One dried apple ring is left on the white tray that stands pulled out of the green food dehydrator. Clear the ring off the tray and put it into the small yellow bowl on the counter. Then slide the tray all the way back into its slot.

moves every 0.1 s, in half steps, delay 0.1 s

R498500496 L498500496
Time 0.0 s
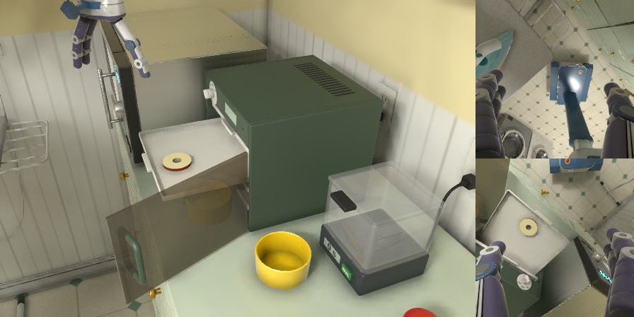C534 R436575441500600500409500540126t500425646i512574647m488574647e401508362 L333584486500600500592500460126t500575645i512426647m488426647e298509408

hold
hold
R498498496 L498498496
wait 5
Rt500501500i500499500m500499500
R500502496500502500500t500512500i500488500m500488500
R504510496500506500500
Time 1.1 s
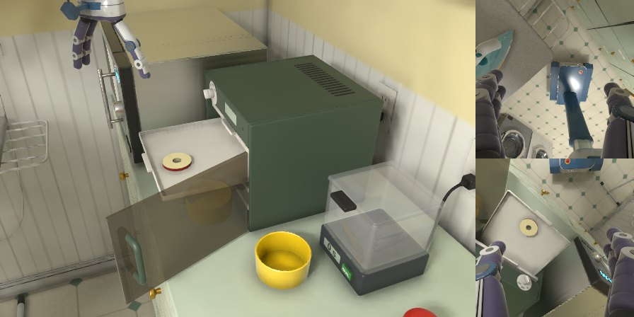C534 R436575441500600500409500540126t500425646i512573647m488573647e401508362 L333584486500600500592500460126t500575645i512426647m488426647e298509408

R510522497500512500500t500511499i500489499m500489499
R519534496500516498500t500507499i500490499m500490499
R527550495500522498500t500506500i500489500m500489500
R533560496500528500500t500506500i500488500m500488500
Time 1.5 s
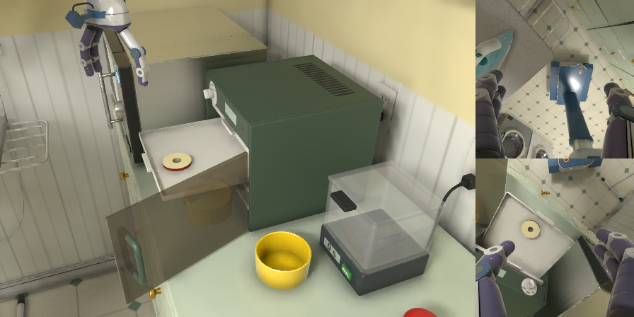C534 R438580441500600500412500548103t500439645i512559647m488559647e403509363 L333584486500600500592500460126t500575645i512426647m488426647e298509408

R539572496500530498500t500506500i500488499m500488499
R545582497500530498500t500507500i500488495m500488495
R547586495500530498500t500508500i500495499m500495499
R545584495500532498500t500509500i500496496m500496496
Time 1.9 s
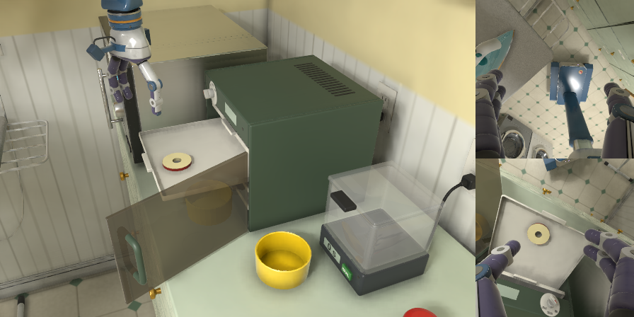C534 R447596441500600499425501566081t500446646i512544645m488544645e412513366 L333584486500600500592500460126t500575645i512426647m488426647e298509408

R541578495500534498500t500509496i500498497m500498497
R535570496500534498500t500504497i500499499m500499499
R529560495498532498500t500507500i500493497m500493497
R523550495498530498500t500501498i500500499m500500499
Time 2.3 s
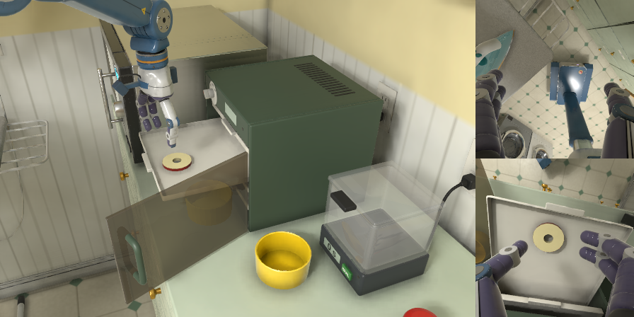C534 R456614441500600498444501583066t500456643i512540642m488540642e422520371 L333584486500600500592500460126t500575645i512426647m488426647e298509408

R519538496500524496500t500507499i500496500m500496500
R513526495500520498500t500514496i500493500m500493500
R507514495500514498500t500501499i500501500m500501500
R503506494500508498500t500496498i500504500m500504500
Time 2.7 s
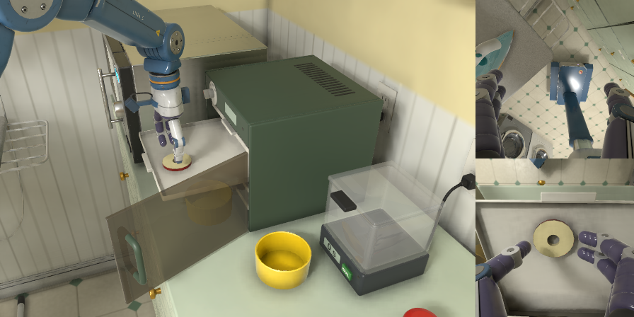C534 R461624442501600497461503592055t500464642i512536641m488536641e426525374 L333584486500600500592500460126t500575645i512426647m488426647e298509408

Ri500506500m500506500
hold
hold
hold
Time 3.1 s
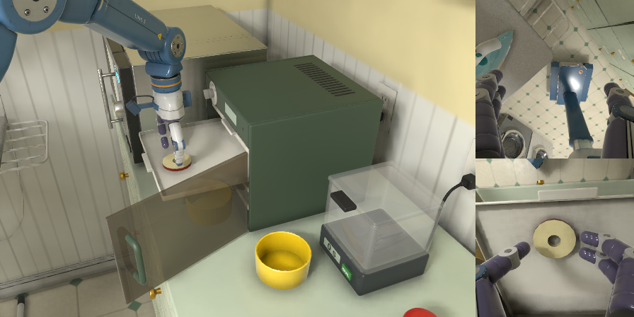C534 R461625441501600497464503593062t500460640i512539641m488539641e427526375 L333584486500600500592500460126t500575645i512426647m488426647e298509408

R499498494
R499496492
hold
R499496494
hold
R499498494
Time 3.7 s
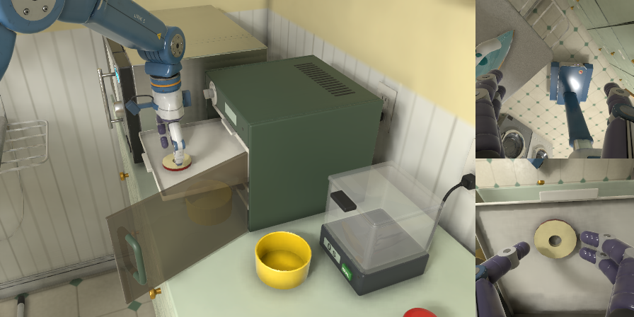C534 R461624441501600497464503593062t500460640i512539641m488539641e427525374 L333584486499600500592500460126t500575645i512426647m488426647e298509408

hold
R500502496
R500506496
R500508496
R500508496
R501508494
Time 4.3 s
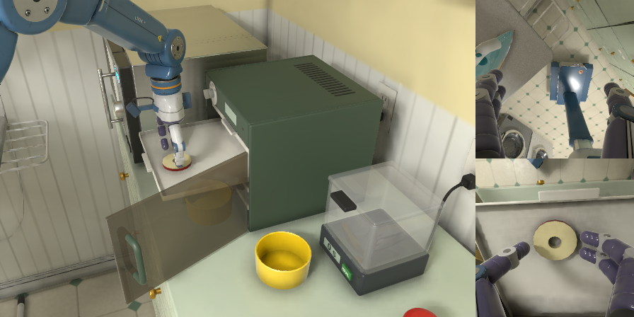C534 R461626441501600497464503593062t500460640i512539641m488539641e427526375 L333584486500600500592500460126t500575645i512426647m488426647e298509408

R501508494
R501508494
R499508494
R499510494
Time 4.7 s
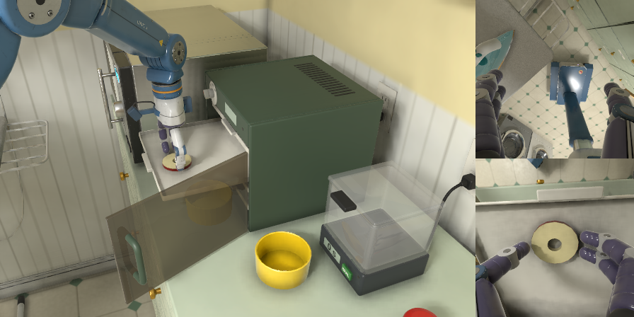C534 R462628441501600497464503593062t500460640i512539641m488539641e427527375 L333584486500600500592500460126t500575645i512426647m488426647e298509408

R500510496
R497498494 L498500496
R499498494
Ri500501500
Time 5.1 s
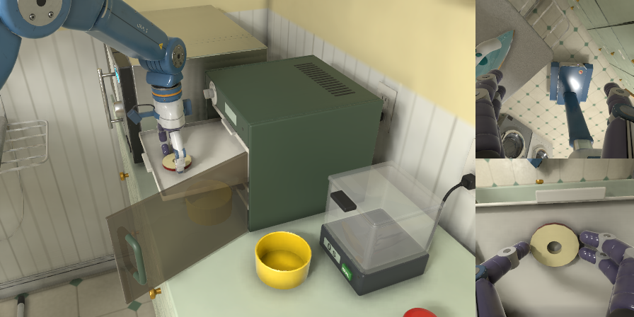C534 R461629441501600498464502593062t500460640i512539641m488539641e428527376 L332584486500600500592500460126t500575645i512426647m488426647e298509408

L498498496
Rm500501500
hold
Rt500501498i500496494m500496494
R500500496500502502500t500505493i500495493m500496493
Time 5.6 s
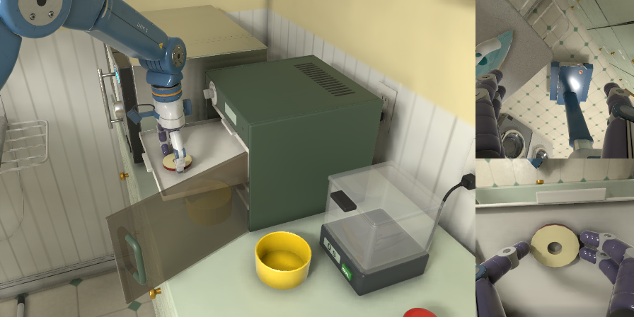C534 R461629441501600498464503593062t500460640i512539640m488539640e428527376 L333584486500600500592500460126t500575645i512426647m488426647e298509408

R502502496i500495493m500496493
R501504494i500496494m500496494
R499504494t500501497i500496496m500495496
R499502494t500501498i500496498m500495498
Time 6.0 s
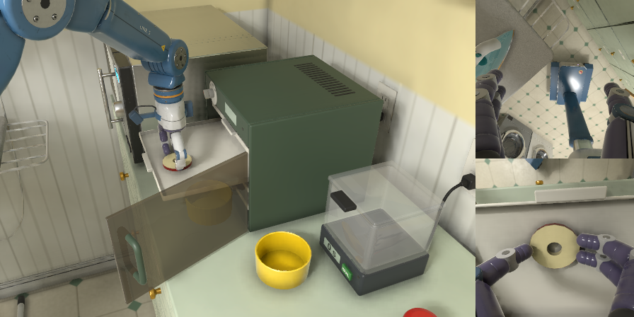C534 R461630441500600498464502593051t500465633i512532632m488533632e428528376 L333584486499600500592500460126t500575645i512426647m488426647e298509408

Rt500502497i500501500m500501501
R501500494t500503500i500499500m500500499
Rt500502503i500498499m500498499
Rt500503503i500496499m500496499
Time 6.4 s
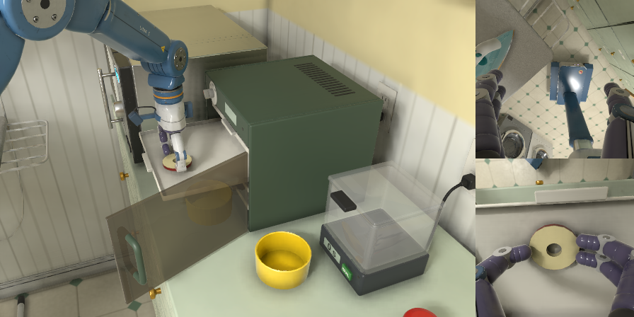C534 R461631441500600498464502593051t500464631i512532631m488533631e428528376 L333584486500600500592500460126t500575645i512426647m488426647e298509408

hold
hold
hold
R503496492t500504500m500497499
R507488489
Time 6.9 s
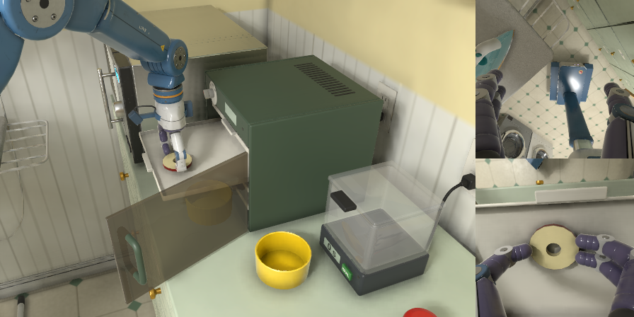C534 R461630441501600497464503593051t500464634i512531631m488532631e428528376 L332584486500600500592500460126t500575645i512426647m488426647e298509408

R516472482t500505497i500496499m500496499
R523454474
R530440467
R537428462
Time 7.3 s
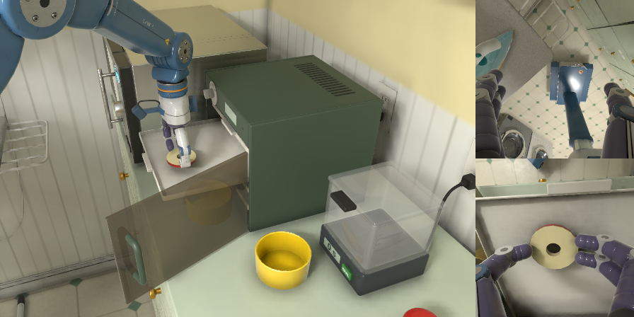C534 R465625439500600498464502593050t500464633i512531631m488532631e430526372 L333584486499600500592500460126t500575645i512426647m488426647e298509408

R545418457
R547418455
R550420451
R554418448
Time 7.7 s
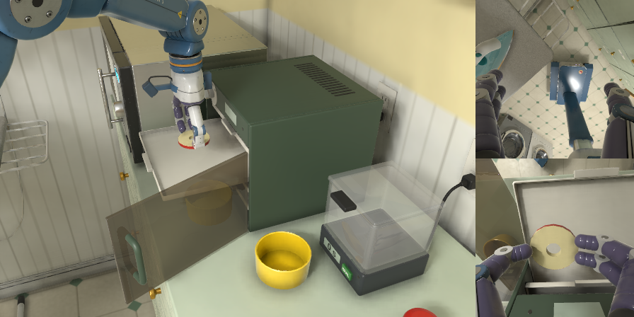C534 R474609431500600498464502593049t500465633i512530631m488531631e434522360 L333584486500600500592500460126t500575645i512426647m488426647e298509408

R557426446
R559432442
R564440437500500500500
R568450433
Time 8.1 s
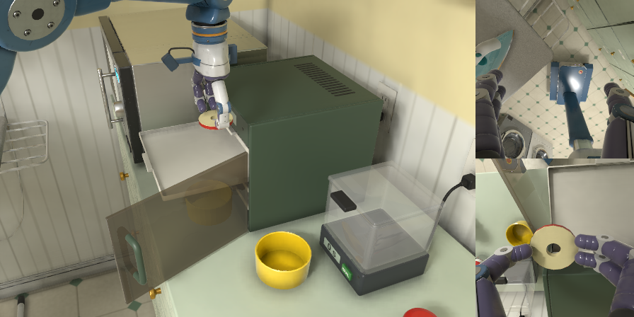C534 R487592421500600498464501593049t500465633i512530631m488531631e439522350 L333584486500600500592500460126t500575645i512426647m488426647e298509408

R573468430
R575486428
R570516432
R562544437
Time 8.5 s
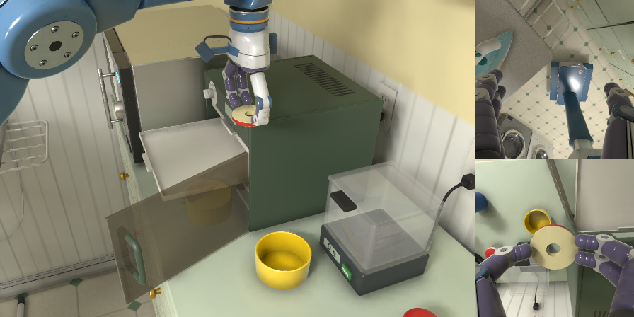C534 R503585407499600499463500593049t500465633i512530631m488531631e446527343 L333584486500600500592500460126t500575645i512426647m488426647e298509408

R548568447
R535586458500502500500
R522594468
R513598475
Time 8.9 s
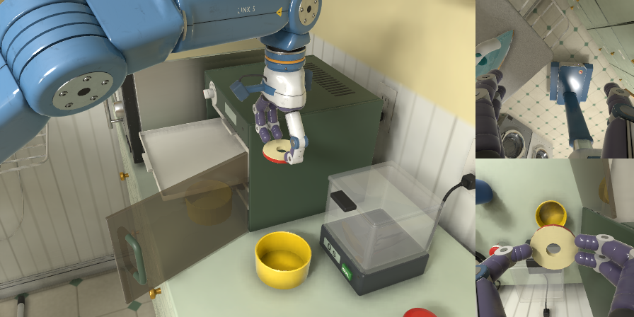C534 R515599398499600499464500593049t500465633i512530631m488531631e454536339 L333584486500600500592500460126t500575645i512426647m488426647e298509408

R504600480
R500598484
R496594485
R495586487
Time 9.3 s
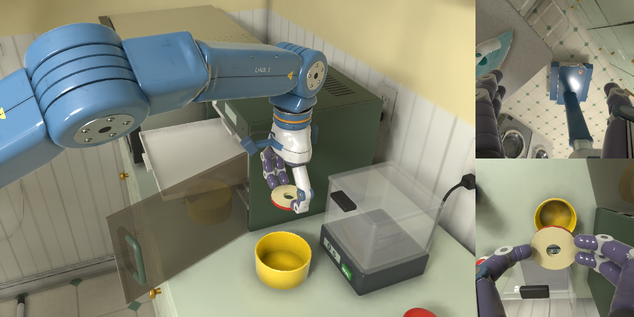C534 R518622395499600499464500593049t500465633i512530631m488531631e459544337 L333584486500600500592500460126t500575645i512426647m488426647e298509408

R493572489
R493554489
R495534489
R495518489
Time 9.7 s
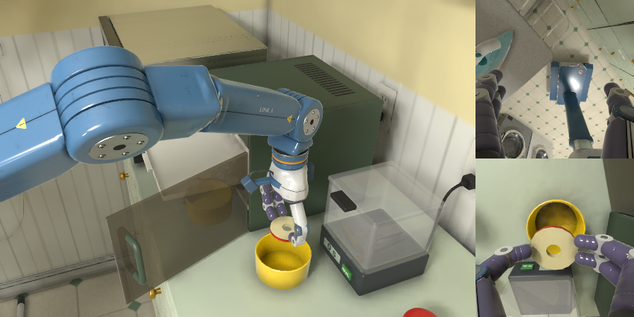C534 R518639395499600499464501593049t500465633i512530631m488531631e461550340 L333584486500600500592500460126t500575645i512426647m488426647e298509408

R493504489
hold
hold
hold
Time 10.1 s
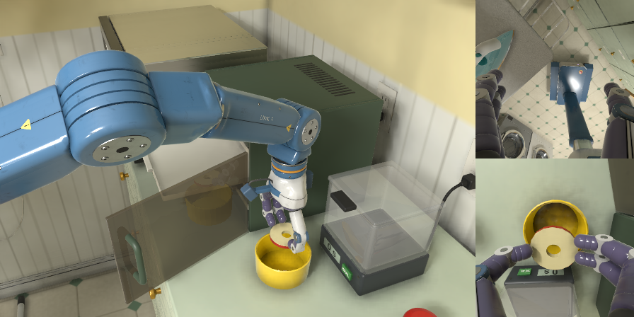C534 R517642396499600499464500593049t500465633i512530631m488531631e462551340 L333584486500600500592500460126t500575645i512426647m488426647e298509408

R495496487
R495498487
R495504487
R493512489500502498500
R493522491
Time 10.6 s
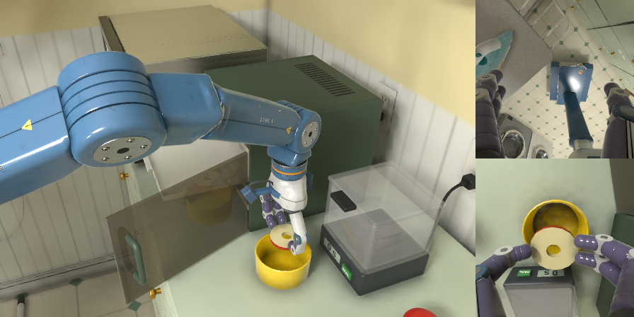C534 R518643396499600500464500593049t500465633i512530631m488531631e462551341 L333584486500600500592500460126t500575645i512426647m488426647e298509408

R493530491502500498500
R495532489
R495526487
R495516489
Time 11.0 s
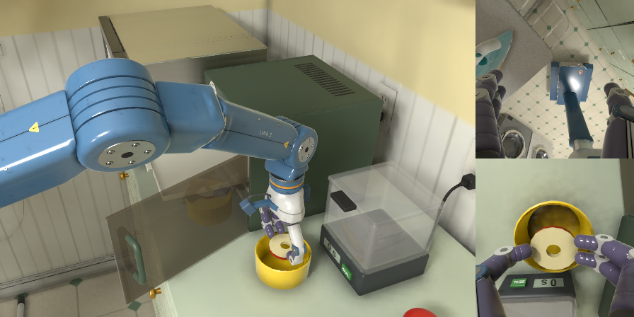C534 R517651396500600501464499593049t500465633i512530631m488531631e463553342 L333584486500600500592500460126t500575645i512426647m488426647e298509408

R493506489
hold
hold
R495494487
